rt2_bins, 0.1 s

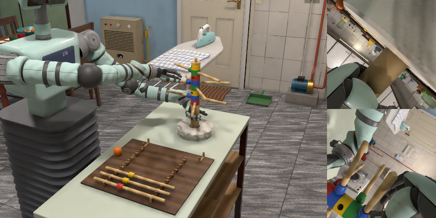R 487 301 1086, 92 25 -30, -26 96 -1, 22, tips 12 22 104, 18 57 106, 3 57 105. L 597 319 917, 97 -25 0, 25 97 0, 36, tips 13 -15 104, 18 -64 105, 4 -63 105. Base. Camera 1142 -1078 1657, -42 80 -42, 89 46 -2

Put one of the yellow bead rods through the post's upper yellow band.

0 112 124 132 128 128 128 185 128 128 128 128 128 128 128 128 128 128 128 128 128 128 128 141 128 128 128 128 128 128 128 128 128 128 128 128
